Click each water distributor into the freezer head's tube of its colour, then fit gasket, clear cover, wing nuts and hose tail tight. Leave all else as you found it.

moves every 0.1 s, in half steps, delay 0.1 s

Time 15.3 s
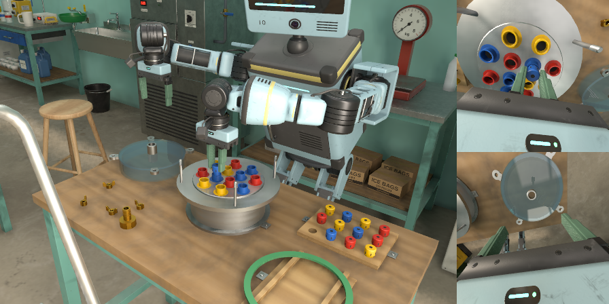C525 R435607576500600500421500561110e429579648 L489632501500600500421500561025e565584491

L500532500
L500536500
L500538500500500500500
L500534500
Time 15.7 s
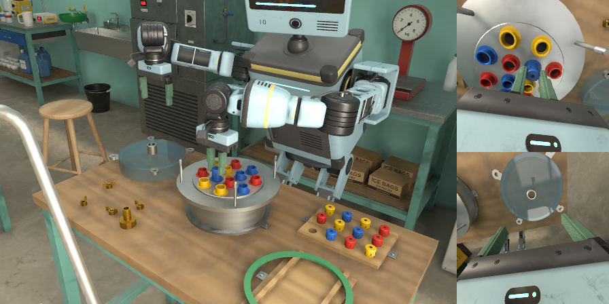C525 R436607577499600500421500561110e429579648 L489633501499600500421500561025e565585490

L502518501
L502502501
L502498501
hold
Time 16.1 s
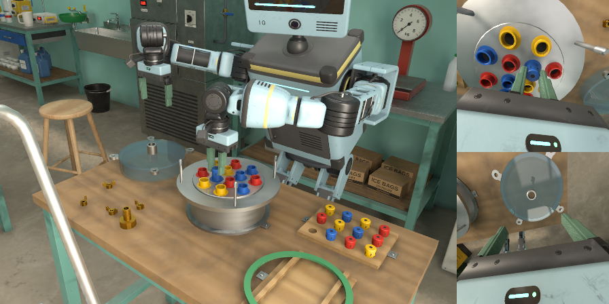C525 R435608576500600500421500561110e429579648 L489634501500600500421500561025e565585490

hold
hold
L500498500501500498512
hold
hold
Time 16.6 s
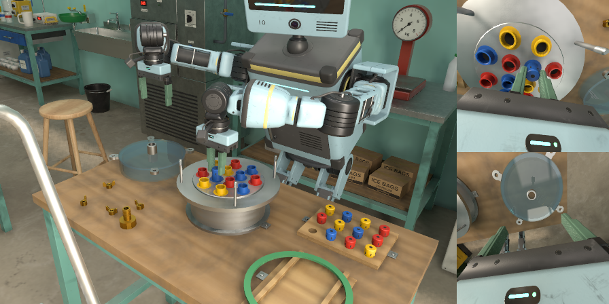C525 R435607576500600500421500561110e429579648 L489633501500600500421500561029e565585490

hold
L500496500
L500476500
L504454499
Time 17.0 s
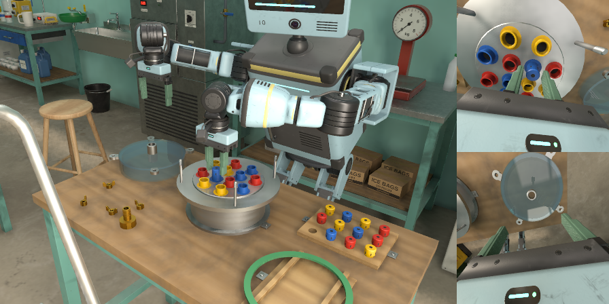C525 R435607576500600500421500561110e429579648 L489632501501600500421501561037e565585491

L518438495
L539434490e538460485
L571454483
L596480476
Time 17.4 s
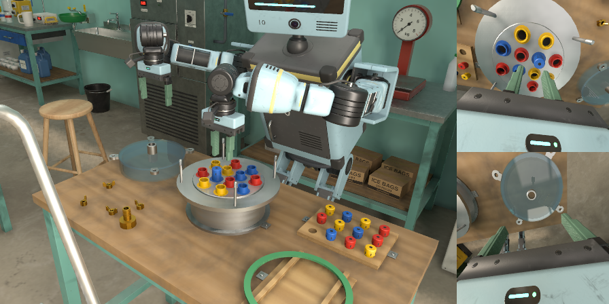C525 R435607576500600500421500561110e429579648 L495619499500600500421500561037e569578489

L607498474
L610500473
L612502473
L610502473
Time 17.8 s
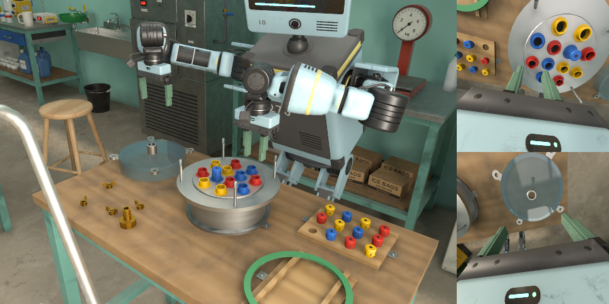C525 R435607576500600500421500561110e429579648 L518618494500600500421500561037e589578481

L609512474
L607524474e611516494
L598542475
L587560478
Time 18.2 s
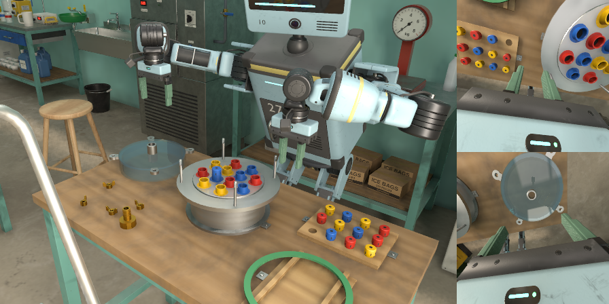C525 R435607576500600500421500561110e429579648 L541622488500600500421500561037e613581478

L575580482
L566588484500500500500
L557588485
L548582488
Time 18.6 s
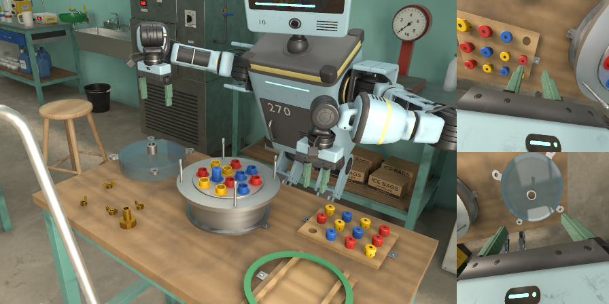C525 R435607576500600500421500561110e429579648 L557639484500600500421500561037e632589480

L530566493
L514548496e515510505
L503526499
L500508500
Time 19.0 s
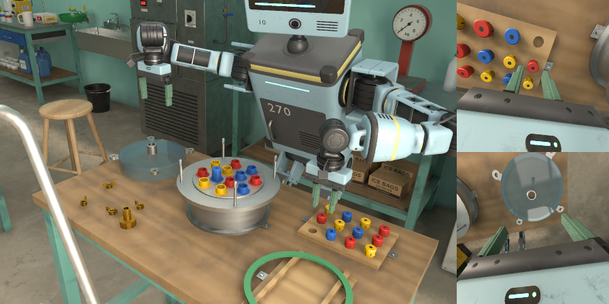C525 R435607576500600500421500561110e429579648 L562652483500600500421500561037e640595482

hold
hold
hold
L500516500
L500532500
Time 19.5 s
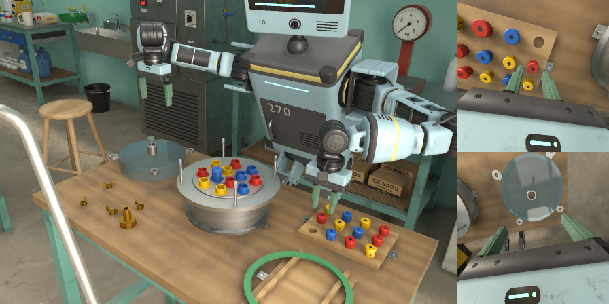C525 R435607576500600500421500561110e429579648 L562652483500600500421500561037e640595482

L500536500
L500530500
L500518500
hold
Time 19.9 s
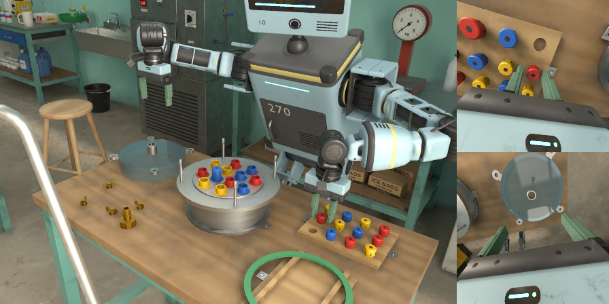C525 R435607576500600500421500561110e429579648 L562659483500600500421500561037e639597482

hold
L500500500500500500478
hold
hold
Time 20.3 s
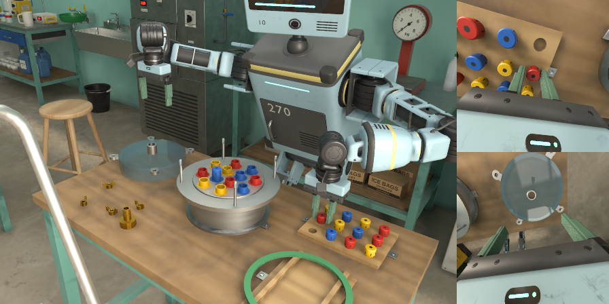C525 R435607576500600500421500561110e429579648 L562660483500600500421500561027e639598482

hold
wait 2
L500476500
L497450501
L489424503
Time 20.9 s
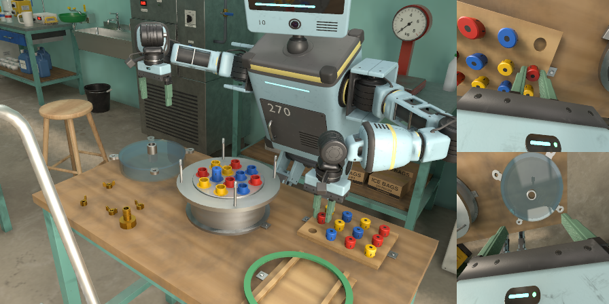C525 R435607576500600500421500561110e429579648 L562658483500600500421500561025e640597482

L479408506
L463402511e460458487
L451402516
L442404517
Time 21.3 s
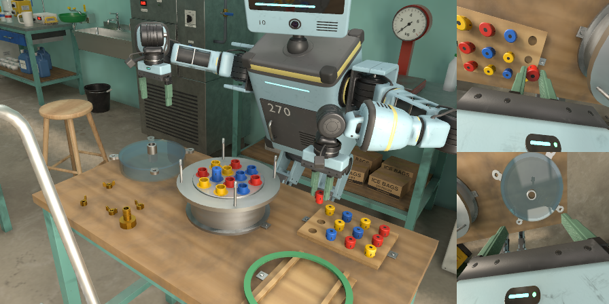C525 R435607576500600500421500561110e429579648 L558639484500600500421500561025e635590481

L438410518
L428422521
L414438525e406460497
L403462527e398466503
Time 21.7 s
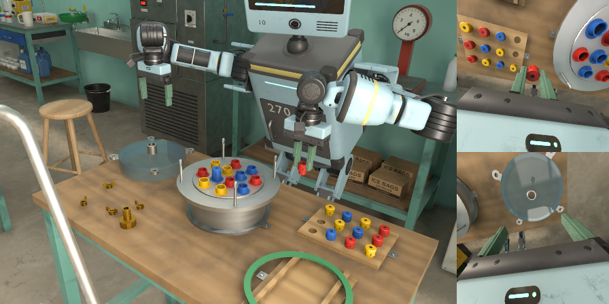C525 R435607576499600500421500561110e429579648 L544620488500600500421500561025e619582478

L395482531e396478508
L393494531e394490514
L391500530e394488522
L391502530
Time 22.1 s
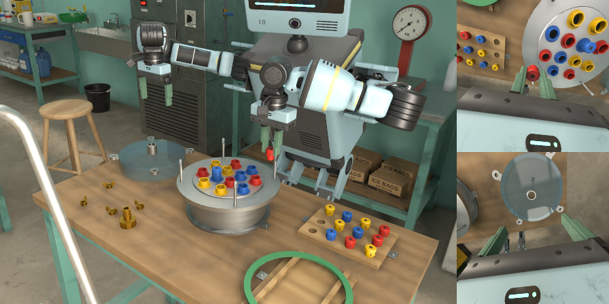C525 R435607576499600500421500561110e429579648 L522614494501600500421501561025e596576480

L391500530
L393500531
L395502531
L400506529
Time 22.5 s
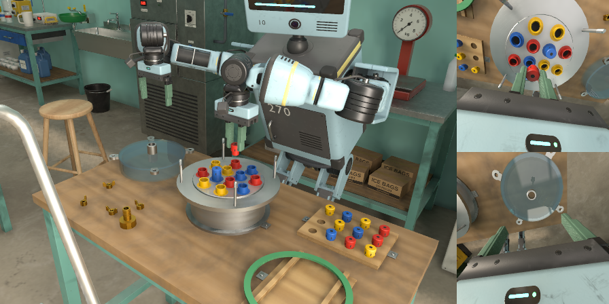C525 R435607576500600500421500561110e429579648 L499615501501600500421501561025e573575488

L412516524
L438534516
L462550507
L483552501
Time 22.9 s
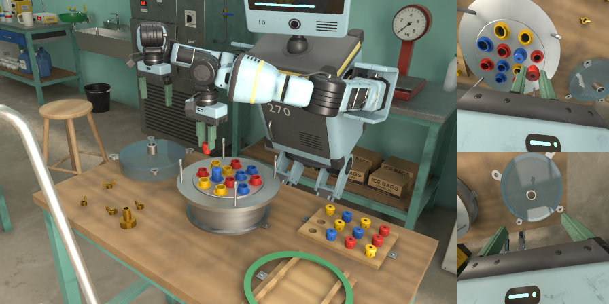C525 R435607576500600500421500561110e429579648 L480618507501600500421501561025e556576499

L496546501
L501526498
hold
L500500500
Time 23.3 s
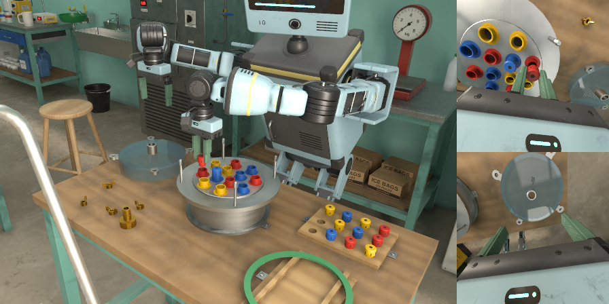C525 R435607576500600500421500561110e429579648 L478627507500600500421500561025e555581499

hold
hold
L502508501
L502516501502502501500
L502522501
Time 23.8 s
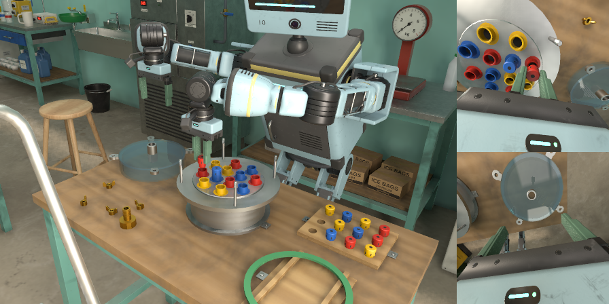C525 R435607576500600500421500561110e429579648 L478629507500600500421500561025e555581499

L500522500
L500528500
L500532500
L500530500
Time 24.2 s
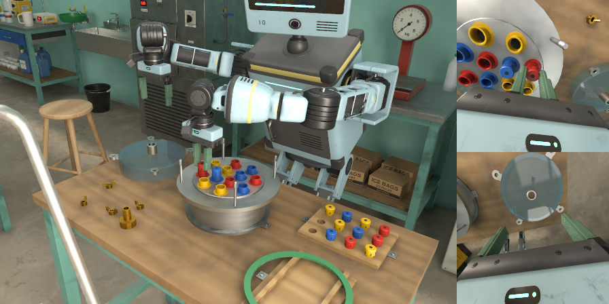C525 R435607576500600500421500561110e429579648 L478633507500600500421499561025e555584498

L502536501
L502538501
L502536501
L502518501
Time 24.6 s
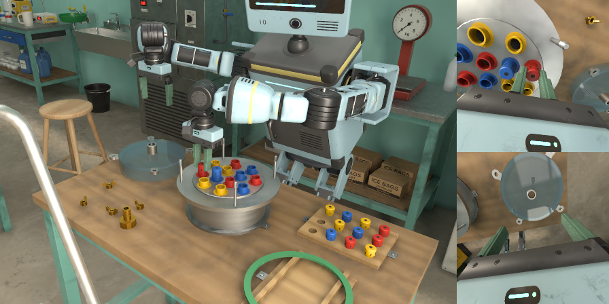C525 R436607577499600500421500561110e429579648 L478634507499600500421499561025e555585498

L502502501
L502498501
hold
hold
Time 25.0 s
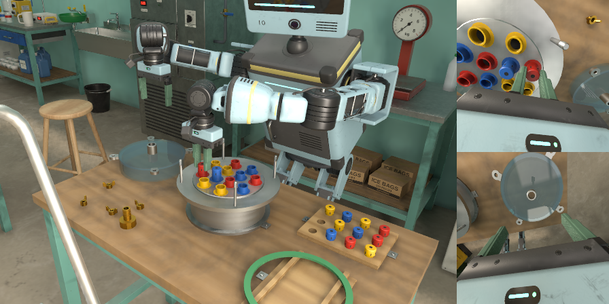C525 R435607576500600500421500561110e429579648 L478634507500600500421500561025e555584498

hold
L502498501503500499512
hold
L500498500500500500500
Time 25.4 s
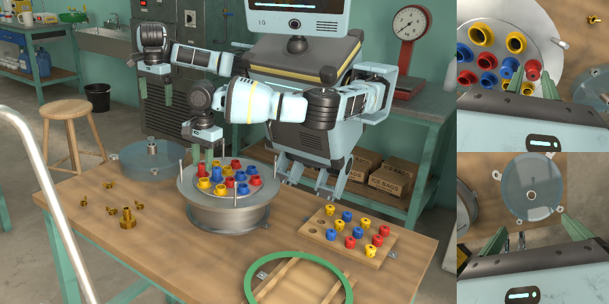C525 R435607576500600500421500561110e429579648 L479633507500600500421500561037e555584498

hold
L499496502
L500480500
L503458499
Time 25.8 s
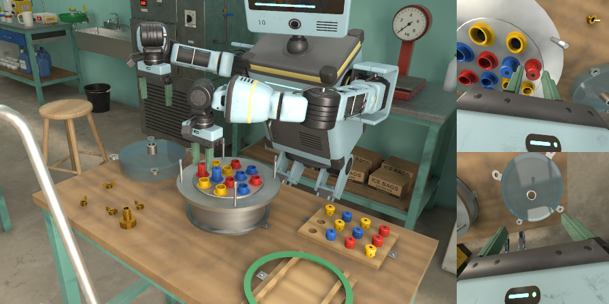C525 R435607576500600500421500561110e429579648 L479633507500600500421500561037e555584498

L513438498
L531434495
L562452491
L589478485
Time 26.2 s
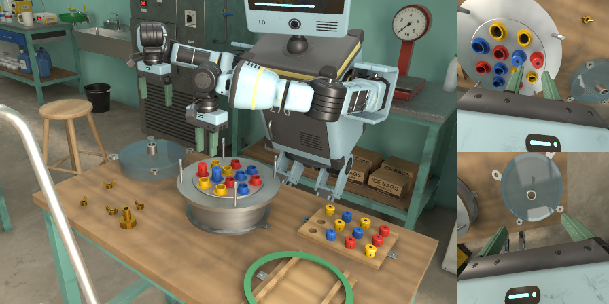C525 R435607576500600500421500561110e429579648 L483620506500600500421500561037e558578497

L602494483e594496442
L606500484e596496449
L606502484
L606502484
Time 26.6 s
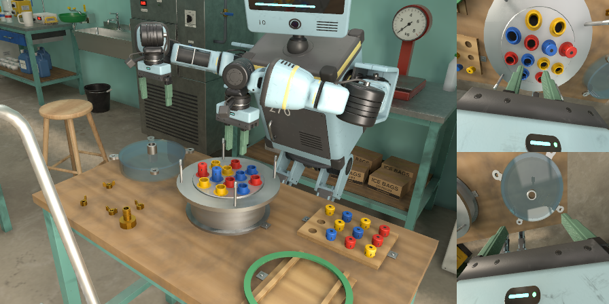C525 R435607576500600500421500561110e429579648 L505618503499600500421500561037e577576485

L606500484
L608502485
L608506485
L606512484
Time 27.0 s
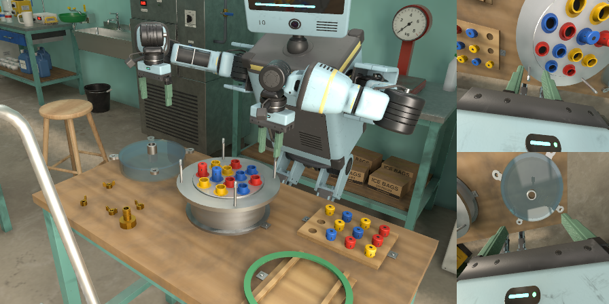C525 R435607576500600500421500561110e429579648 L528618500499600500421500561037e598578479

L602524485e604514498
L595540485
L587556486
L580568488
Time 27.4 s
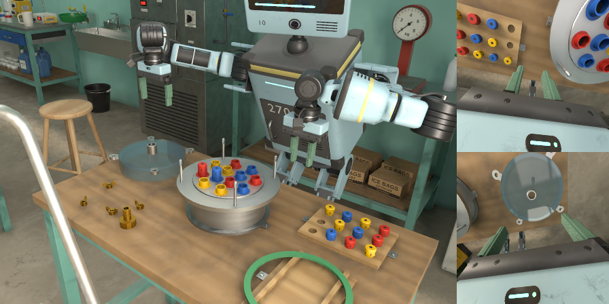C525 R435607576500600500421500561110e429579648 L549625496500600500421500561037e621582478

L575576489
L569578489
L560574490
L549566493
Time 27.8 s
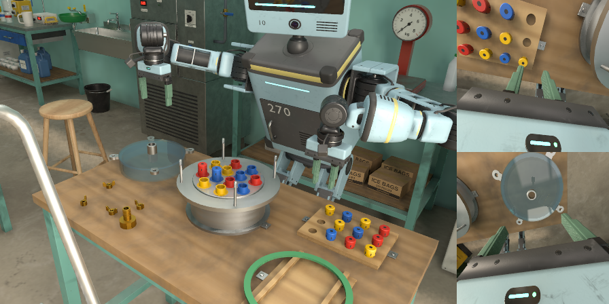C525 R435607576500600500421500561110e429579648 L565641494500600500421500561037e640591482

L529554495
L513542498e515504507
L503524499e506502502
L500508500
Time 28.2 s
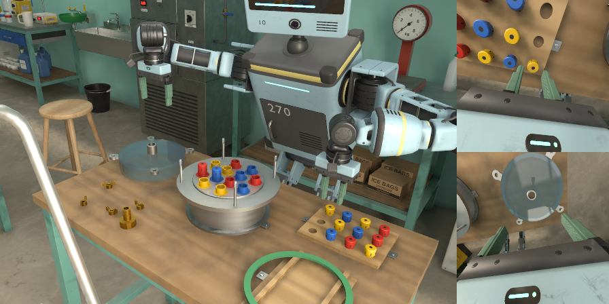C525 R435607576500600500421500561110e429579648 L570652493500600501421500562037e647594486

hold
hold
hold
L498514499500498500500
L497530501
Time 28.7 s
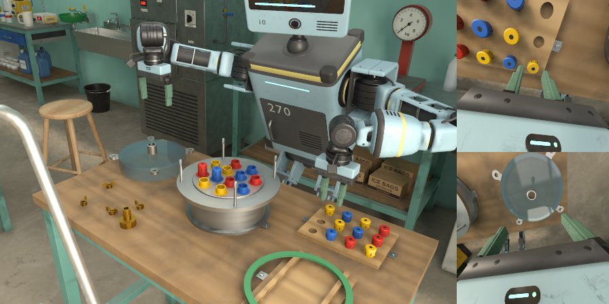C525 R435607576500600500421500561110e429579648 L570652493500600500421500561037e648595486

L499536502
L500532500
L500518500
L500506500
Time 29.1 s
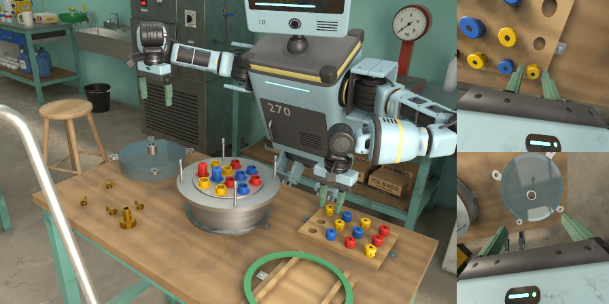C525 R435607576500600500421500561110e429579648 L570659493500600500421500561037e647597486

hold
L500500500498500499478
hold
L500500500500500500500
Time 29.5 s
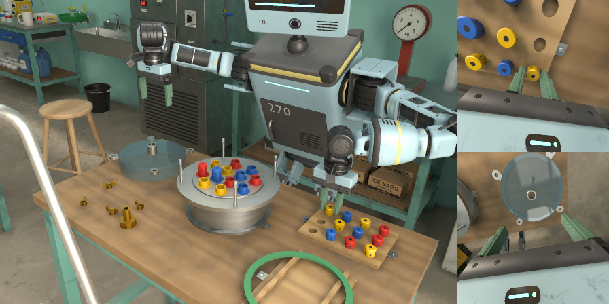C525 R435607576500600500421500561110e429579648 L570660493500600500421500561026e647598486

hold
hold
hold
L500478500
L497452501
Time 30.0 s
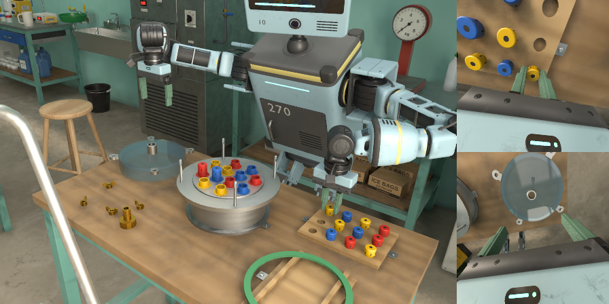C525 R435607576500600500421500561110e429579648 L570659493500600500421500561025e647598486

L488428505
L477412507e473466487
L458408514e448462479
L442412517e430462475
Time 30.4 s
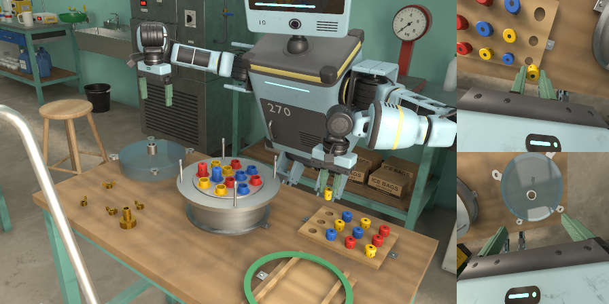C525 R435607576500600500421500561110e429579648 L567643494500600500420500561025e645593484

L434414521e419464476
L432416520e416460481
L427422523e416458486
L421432525e406456493
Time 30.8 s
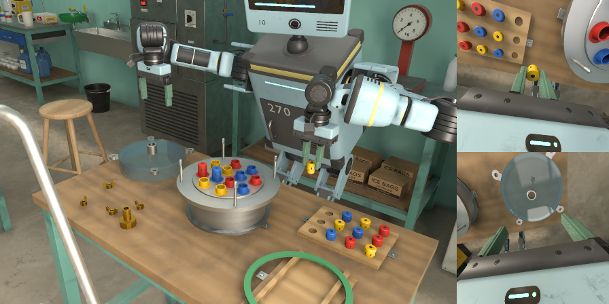C525 R435608576500600500421500561110e429579648 L553625499500600500421500561025e628584479

L409450527
L402468529
L398482530
L397494532
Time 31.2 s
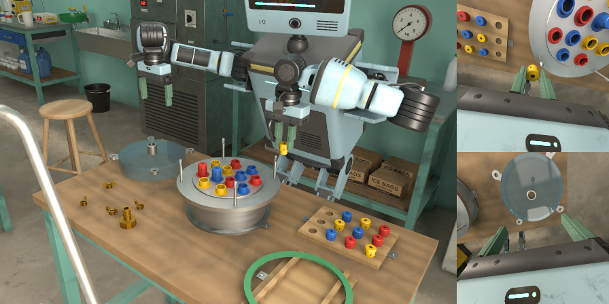C525 R435607576500600500421500561110e429579648 L533614505501600500420501561025e606577478

L395502533e398488524
L395502533e402486529
L395500531e404490538
L398502530e406496543
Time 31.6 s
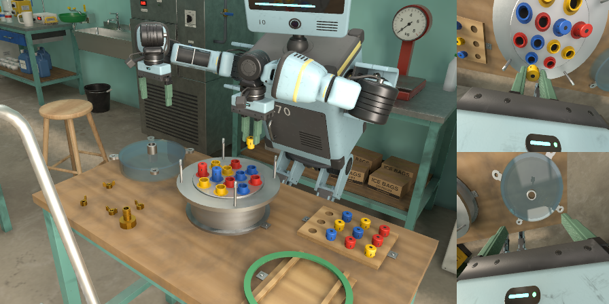C525 R435607576500600500421500561110e429579648 L510614512501600500420501561025e583574483

L403506527e414500546
L416516525e427504544
L439534518
L463548509
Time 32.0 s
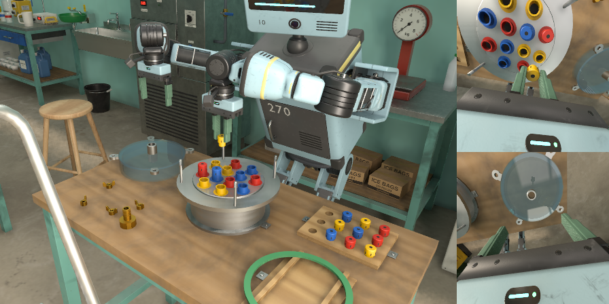C525 R435607576500600500421500561110e429579648 L490617518501600500420501561025e564574493

L484554503
L496544499
L500526500
hold
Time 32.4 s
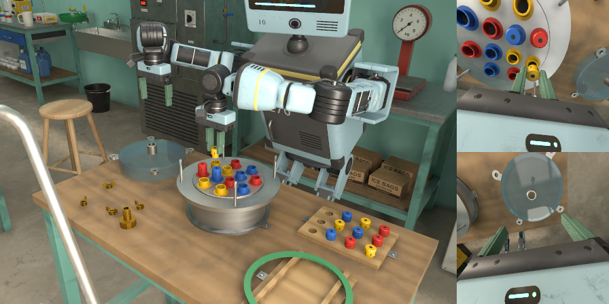C525 R435607576500600500421500561110e429579648 L487627518500600500421500561025e560579495

L500500500
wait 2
L502508501502500501500
L503518503
L503522503
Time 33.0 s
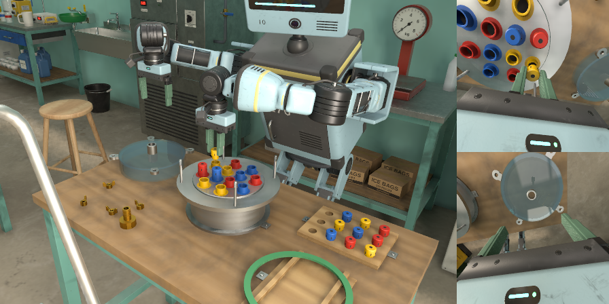C525 R435607576500600500421500561110e429579648 L487628518500600500421500561025e561580494

L502522501
L500526500
L500534500
L500534500
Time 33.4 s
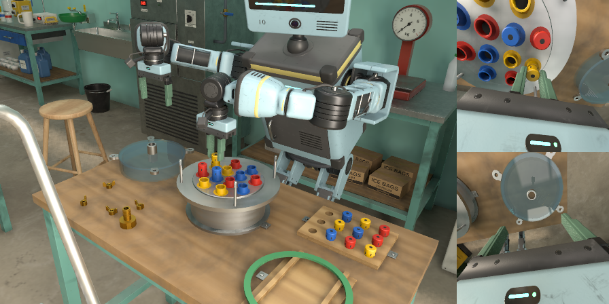C525 R435607576500600500421500561110e429579648 L488633519500600500421500561025e561583494

L502538501
L502540501
L502536501501502496500
L502520501
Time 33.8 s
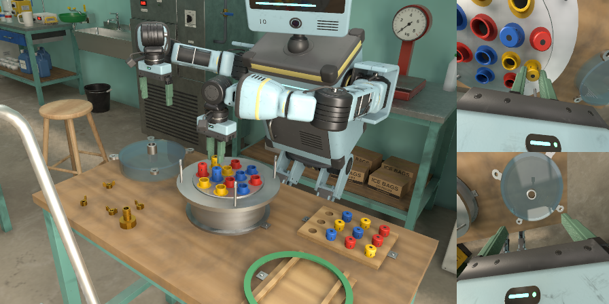C525 R436607577499600500421500561110e429579648 L487634519498600500420499561025e561583493

L502502501
L502498501
hold
hold
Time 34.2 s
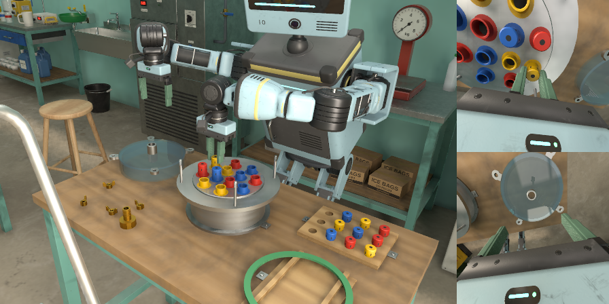C525 R435608576500600500421500561110e429579648 L487634519499600500421500561025e561583493

hold
L502498501501500498512
hold
hold
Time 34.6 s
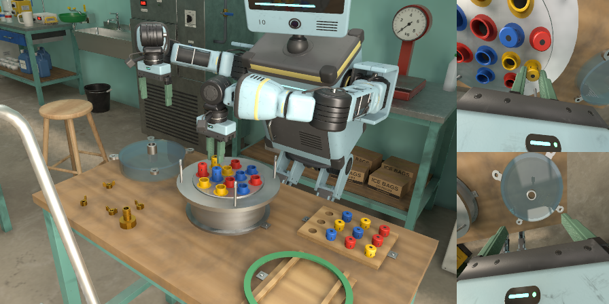C525 R435607576500600500421500561110e429579648 L488634519500600500421500561029e561583494

hold
L498496499
L498480499
L503458499
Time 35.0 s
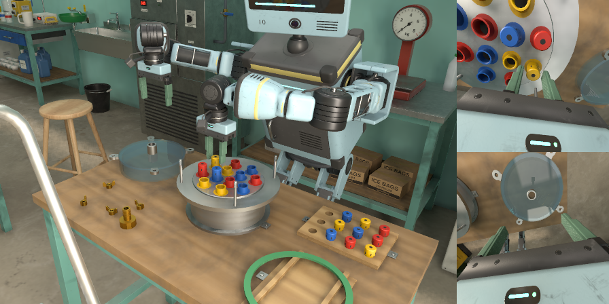C525 R435607576500600500421500561110e429579648 L488633519500600500421500561037e561583494

L513440492
L528432480
L550452462
L572478448
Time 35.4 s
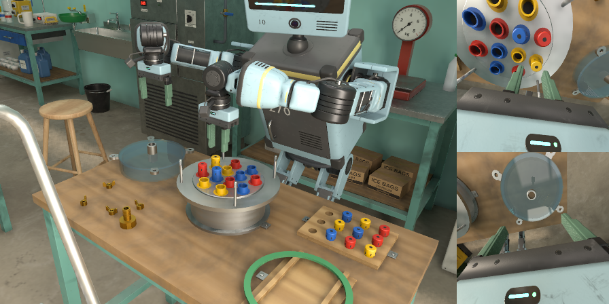C525 R435607576500600500421500561110e429579648 L490621517500600500421500561037e563577493

L585496439e589498453
L589500439
L589500439
L587500438
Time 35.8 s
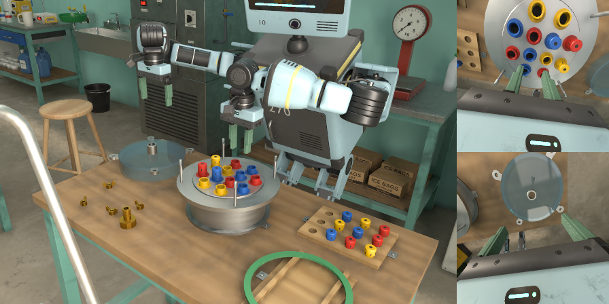C525 R435607576500600500421500561110e429579648 L508619504500600500421500561037e581576484

L587502438
L587502438
L587506440e594512488
L585516439e592514494
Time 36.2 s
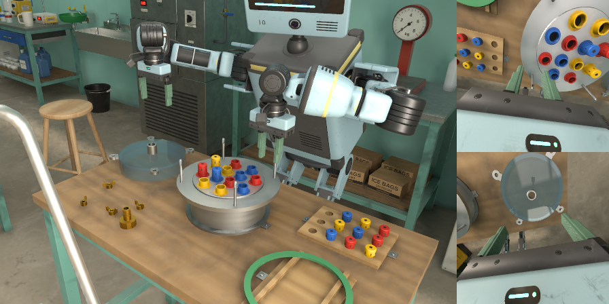C525 R435607576500600500421500561110e429579648 L527619491500600500421500561037e602579478

L582530442e589516499
L577544445
L571558449
L566568452
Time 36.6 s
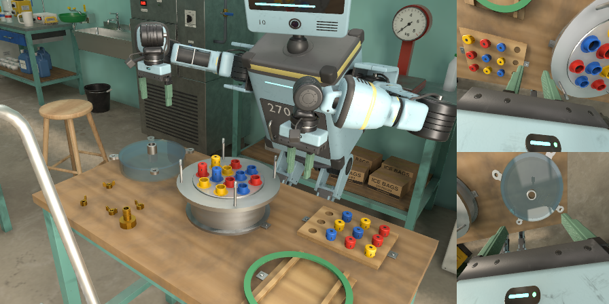C525 R435607576500600500421500561110e429579648 L544625479500600501421500561037e621583478

L563574455
L560574456
L554570463
L541562471
